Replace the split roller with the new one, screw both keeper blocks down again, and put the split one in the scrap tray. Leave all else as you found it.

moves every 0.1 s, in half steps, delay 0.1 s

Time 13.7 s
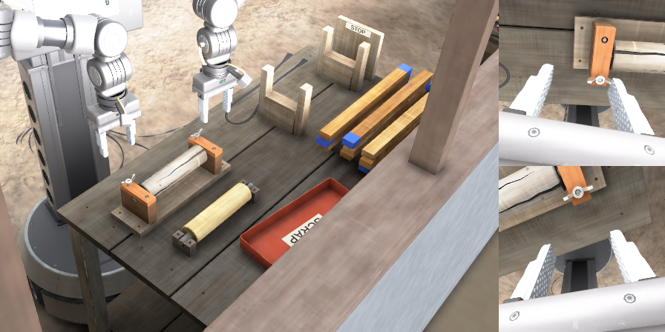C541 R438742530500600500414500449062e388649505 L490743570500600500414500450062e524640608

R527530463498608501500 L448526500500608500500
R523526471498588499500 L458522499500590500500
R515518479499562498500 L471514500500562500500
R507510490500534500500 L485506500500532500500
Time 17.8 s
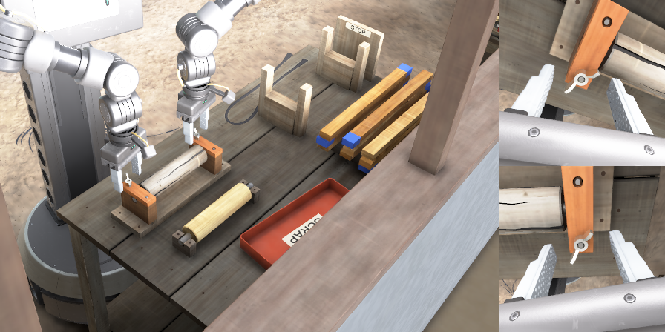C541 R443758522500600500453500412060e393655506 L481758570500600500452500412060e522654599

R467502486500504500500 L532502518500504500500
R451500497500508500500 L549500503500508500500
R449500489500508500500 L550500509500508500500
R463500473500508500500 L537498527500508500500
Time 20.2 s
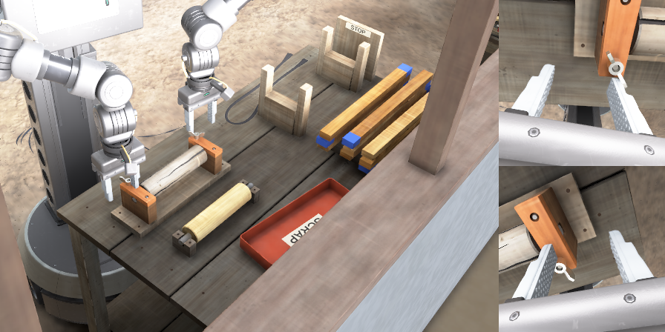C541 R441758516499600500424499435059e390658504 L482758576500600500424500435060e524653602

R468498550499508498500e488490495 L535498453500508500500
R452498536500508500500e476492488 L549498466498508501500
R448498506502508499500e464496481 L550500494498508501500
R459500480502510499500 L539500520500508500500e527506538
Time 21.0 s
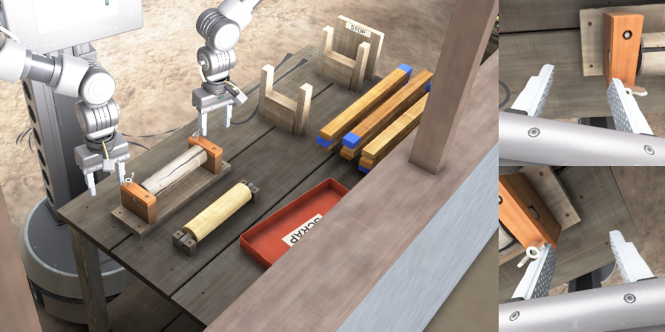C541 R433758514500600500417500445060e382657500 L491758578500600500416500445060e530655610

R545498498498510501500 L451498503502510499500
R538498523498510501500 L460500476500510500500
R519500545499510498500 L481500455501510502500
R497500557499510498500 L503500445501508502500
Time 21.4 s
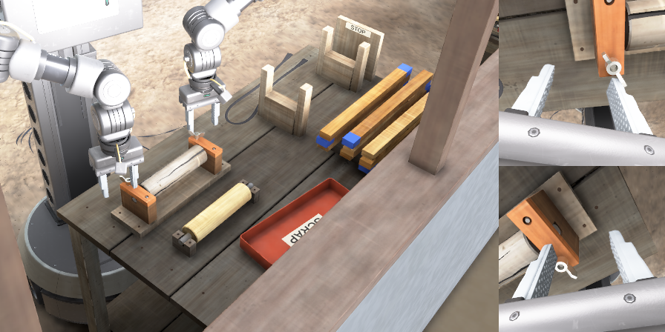C541 R440758517500600500413500451060e389658503 L483758575500600500413500451060e526655603

R474500555500508500500 L527498447500508500500
R456500542500508500500 L542498459498508501500
R451500512502508499500 L549498488498508501500
R456500485502508499500 L542500517500510500500
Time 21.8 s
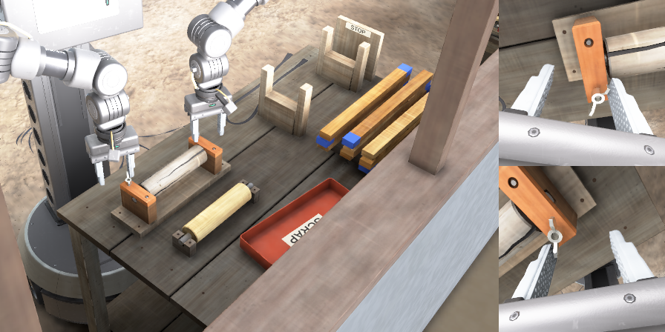C541 R434758525501600500410500456061e386658501 L490758568499600500410499456061e527656605

R475500461501508502500 L524498541499510498500e520490534
R496498447501510502500 L503500553499508498500e516490529
R521498450500510500500 L477500550500508500500
R538500466500510500500 L462500534500508500500
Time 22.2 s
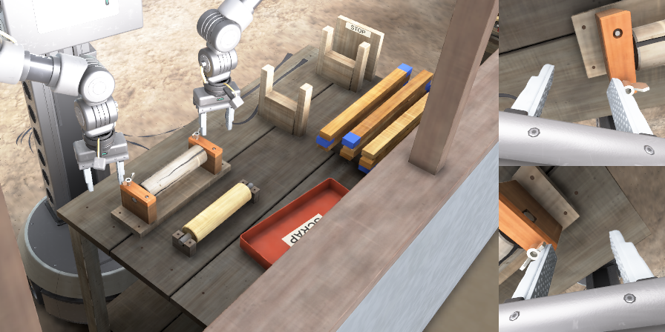C541 R432757516500600500407500463060e381658499 L492757576500600500407500462060e530654610

R545500496500508500500 L456498506500510500500
R539500520500508500500e539500520 L461500480500510500500
R523498544500508500500e532496518 L475500455500510500500
R501498556498510501500 L496500443500508500500
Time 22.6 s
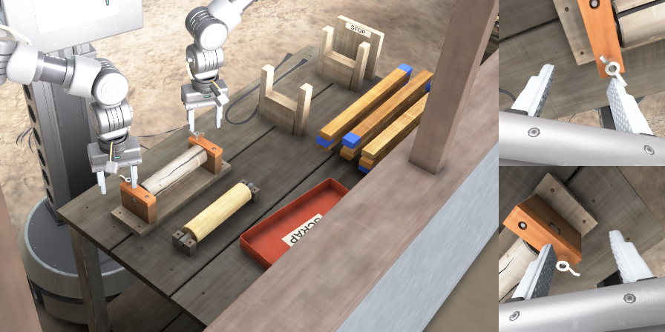C541 R440757519500600500405500468060e388659502 L484757574500600500405500469060e525654603

R478498554500510500500 L520498447500508500500
R462500542500510500500 L537498461500510500500
R456500512500508500500 L544500488500510500500
R459500489500508500500 L541500513500508500500
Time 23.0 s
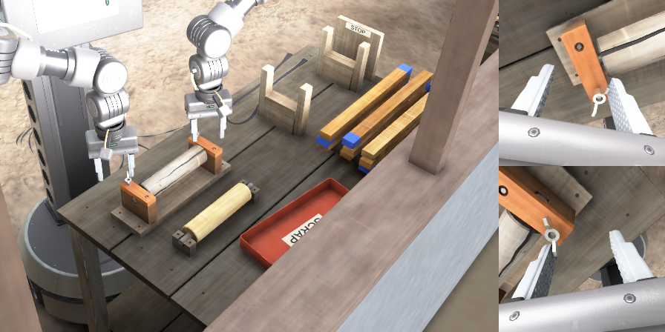C541 R433757526500600500403500475060e386659501 L490757566500600500403500475060e525655603

R473500462500510500500 L527500538500508500500
R492500448500510500500 L508498552500508500500e520490534
R516498452500508500500 L483498550500510500500
R532498466500508500500 L467498536500510500500
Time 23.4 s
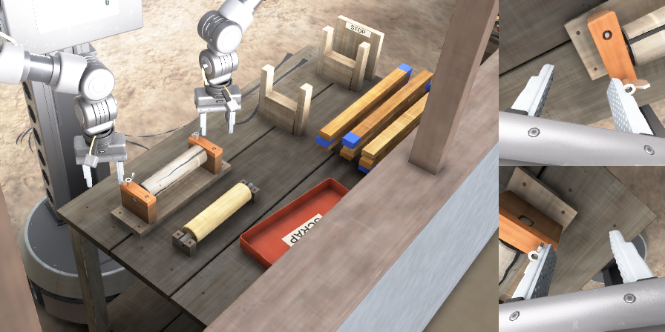C541 R431757518500600500402500481060e381659499 L492757574500600500402500481060e529653609

R538500487500508500500 L462500513500510500500
R536500509500510500500 L466500491500508500500
R525500524500510500500 L475500476500508500500
R515500525500508500500 L483500476500508500500
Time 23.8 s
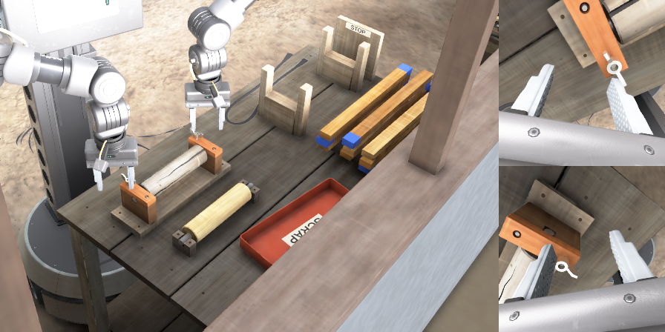C541 R438757518500600500401500488060e386660501 L486757574500600500401500487060e526654605

R514500506 L485500492500506500500
R518498489500502500500 L482500511
R523500494 L476500509
R526500511 L474500491
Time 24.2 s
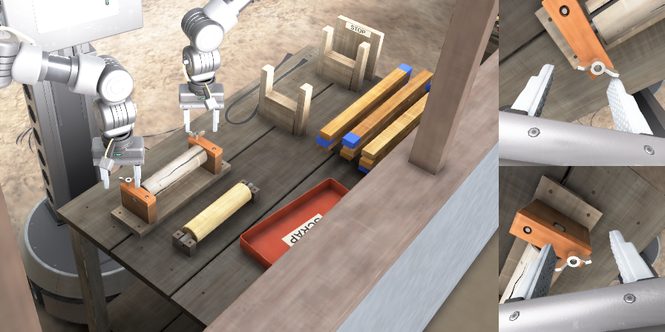C541 R442757518500600500401500490060e389661503 L482757574500600500401500490060e524654602

R515500525e520496513 L483500476
R502500529 L498500471
R495500520 L503498481
L502498493
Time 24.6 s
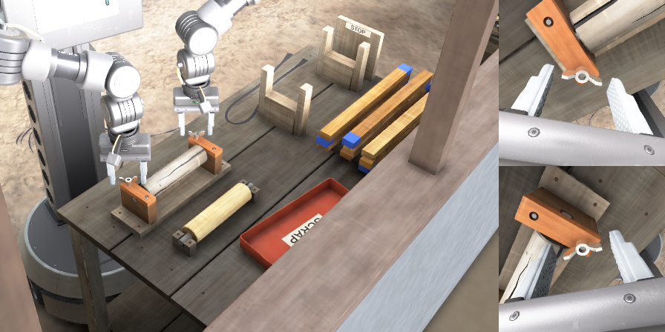C541 R443757523500600500401500490060e392660505 L480757569500600500401500490060e522654599

hold
hold
R500500500500500500476 L500500500500500500476
hold
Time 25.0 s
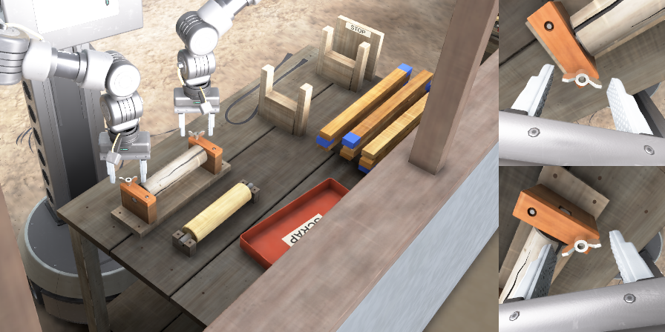C541 R443757523500600500401500490060e392660505 L481757569500600500401500490057e522654599

hold
hold
hold
hold
R500498500500476500500 L500500500500476500500e498496499
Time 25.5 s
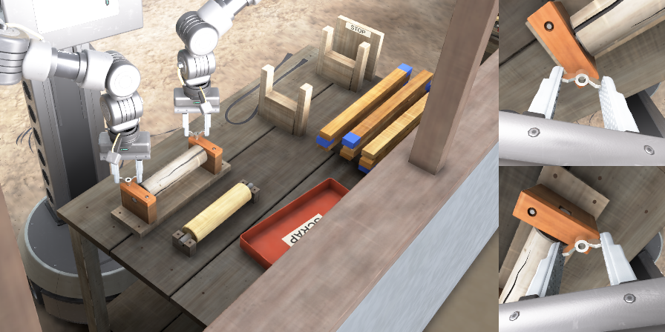C541 R443757523500600500401500490041e392660505 L481757569500600500401500490041e522654599

R500496500500434500500 L500498500500434500500
R500496500500402500500 L500496500500402500500
R500496500500390500500 L500496500500390500500
R498496501500412500500e504476507 L500498500500412500500e502502501
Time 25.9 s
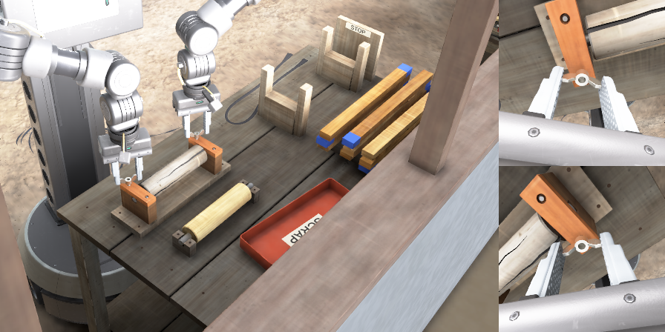C541 R443757523500600500417500445041e393657506 L481757569500600500417500445041e523655599

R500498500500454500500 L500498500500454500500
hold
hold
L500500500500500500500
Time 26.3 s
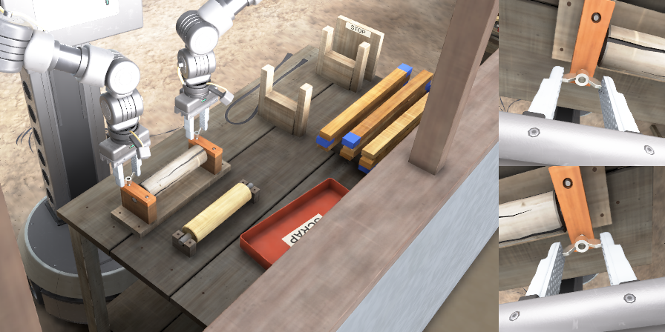C541 R443756523500600500437500422041e394655506 L481756569500600500437500423041e522655599

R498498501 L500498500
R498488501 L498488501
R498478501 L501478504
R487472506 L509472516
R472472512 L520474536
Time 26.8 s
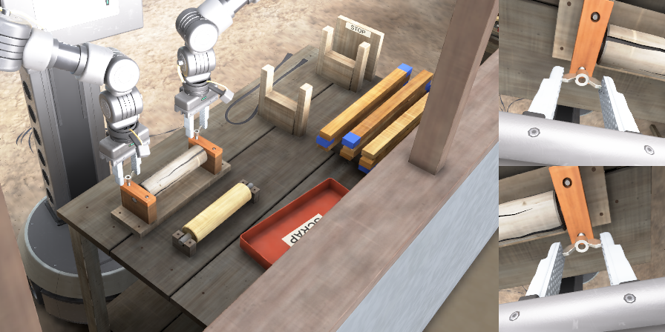C541 R443754523500600500437500423041e392653506 L481754570500600500437500422041e523652601

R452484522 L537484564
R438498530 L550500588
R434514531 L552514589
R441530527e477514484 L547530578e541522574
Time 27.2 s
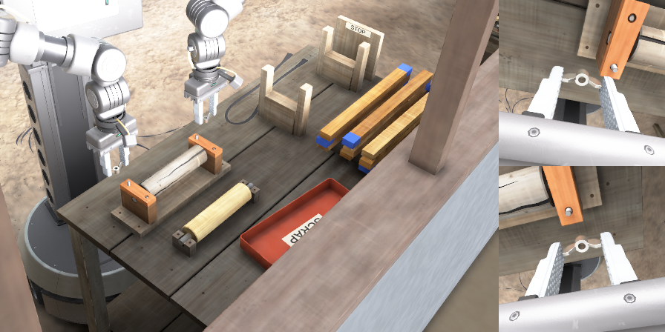C541 R433751528500600500437500423041e385651503 L489751583500600500437500422041e533652616

R463560517e495540489 L528560548e526544534
R483588507e510566491 L512586520e513570501
R496606499e517582495 L502604501
R499604498e513582496 L501604498e504604493
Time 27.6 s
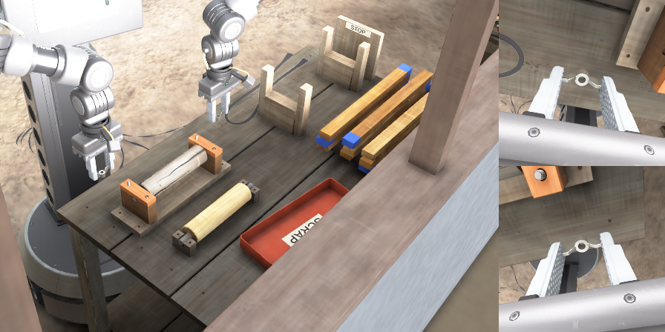C541 R426765531499600500437500423041e387663501 L494765592500600500437500422041e536665619

R500582500e511566501 L500582500e505590505
R499556502 L499556502e504558505
R501530502 L499532502e500526500
R498518501 L498518501
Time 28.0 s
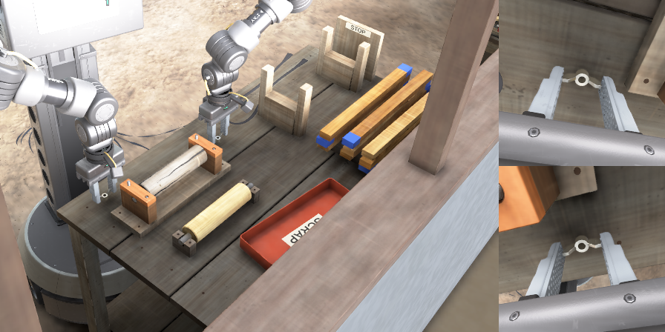C541 R426780531499600500437500423041e388673501 L494780592500600500437500422041e537678620

R499508498
hold
hold
R500504500500500500513 L499504498500500500513
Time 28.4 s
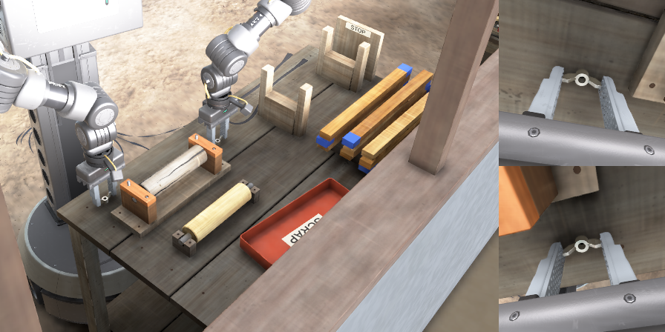C541 R426782531500600500437499423041e388674501 L494781592500600500437500423041e536678620

hold
hold
hold
R501488502 L501488502
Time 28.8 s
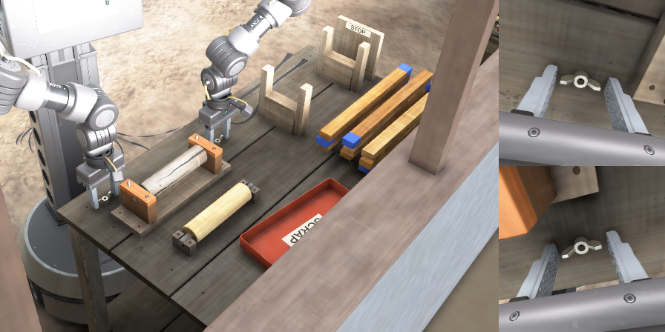C541 R426782531500600500437499423054e388674501 L494782592500600500437500423054e536679619

R501468502 L501470502
R500442500 L500442500
R499414498 L500414500
R500398500 L498398499
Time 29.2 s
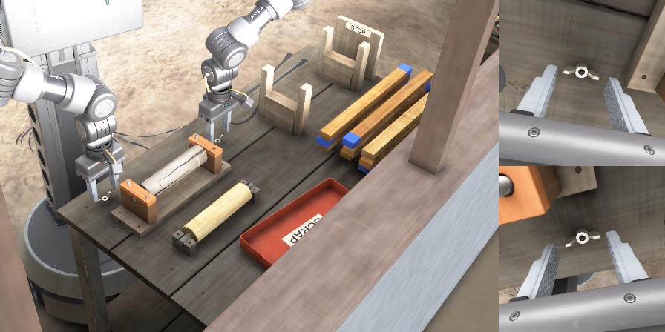C541 R426772531500600500437500423054e387666501 L494771592500600500437500423054e537671621

R500394500e482412503 L497396497e497414511
R513410494e488426510 L486412481e489422491
R532444487e503456512 L472444458e474450459
R552474477e521482515 L456474431e461474428
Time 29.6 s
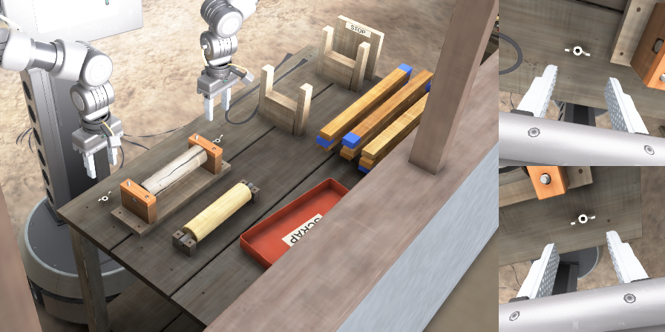C541 R429754530500600499437499423054e385652502 L491754588500600500437500422054e535656619

R563494472e530498519 L449492415e452490410
R561504473502500499496e532506516 L448506419500500500496e452502418
R548514480 L457514435
R530526489 L470526459
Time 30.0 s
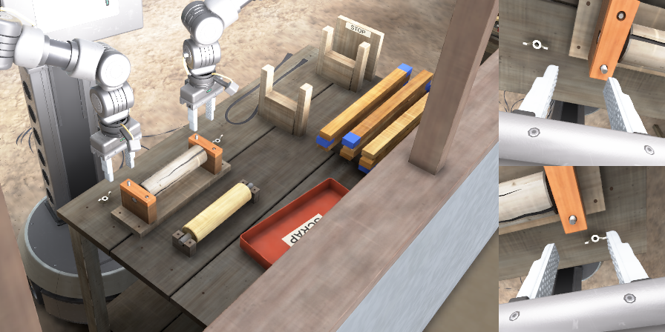C541 R440754524500600501437500423050e391653505 L481754572500600500437501422050e525656602

R515540494 L486538481
R503542497 L497542497
R500534500 L502534499
R501520502 L500520500
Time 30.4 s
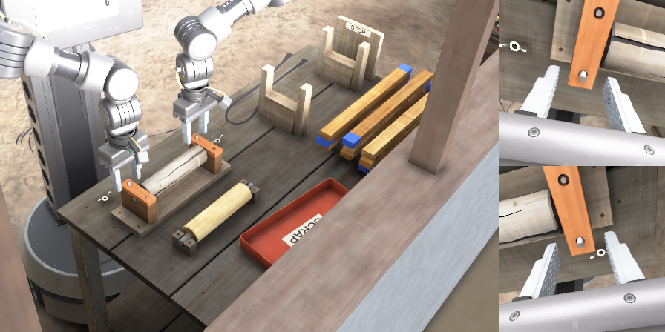C541 R442762524500600500437500423050e394659506 L480762570500600500437500422050e524662599

hold
hold
hold
R499500498500500500460 L500500500500500500460
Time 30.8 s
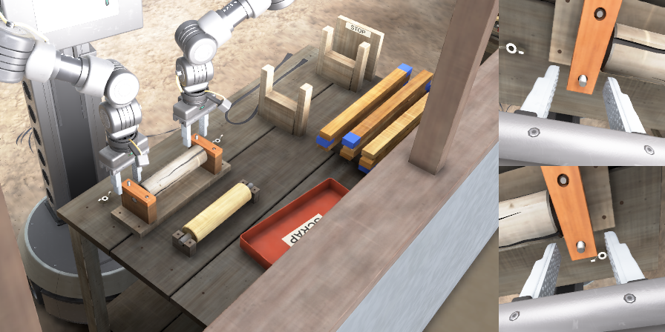C541 R442763524500600500437500423050e394660506 L480763570500600500437500423050e524663599

R499500498500500500460 L500500500500500500460
R498500501500500500460 L500500500500500500460
R498500501500500500460 L500500500500500500460
R500498500500500500471 L501500502500500500467
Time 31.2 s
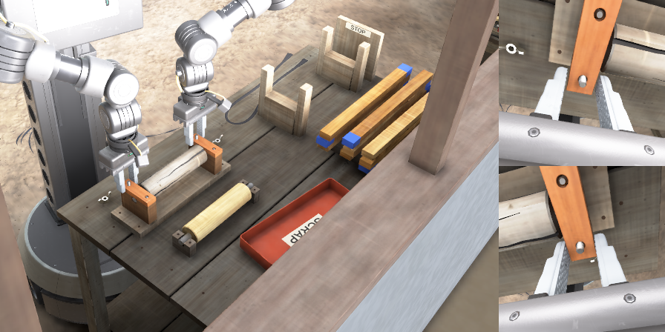C541 R442763524500600500437500422028e394660506 L480763570500600500437500423028e524663599

hold
hold
L500500500
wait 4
R500490500 L500490500
R500480500 L500478500
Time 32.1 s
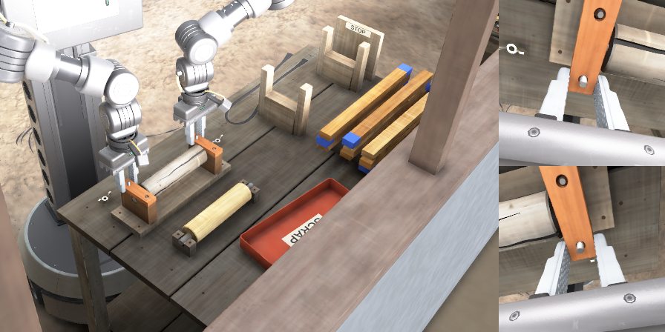C541 R442762524500600500437500422028e394659506 L480763570500600500437500423028e524663599

R498464501 L500464500
R498454501 L503454503
R491454490 L518456512
R479466477 L539466527e528468548
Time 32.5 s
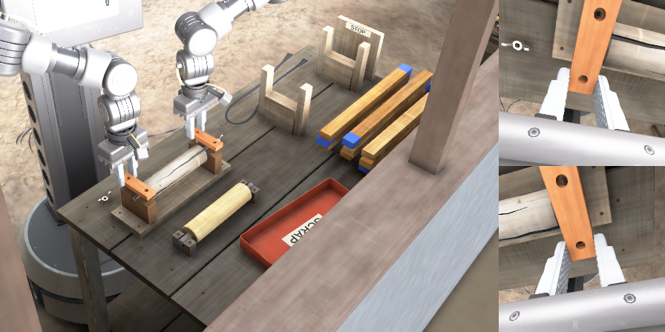C541 R442755524500600500437500423028e391654505 L480755570500600500437500423028e525657602

R468482459 L564482544e546480574
R458496447 L585496557e553494593
R456502446 L590510560e552508597
R460502453 L579526553e542520584
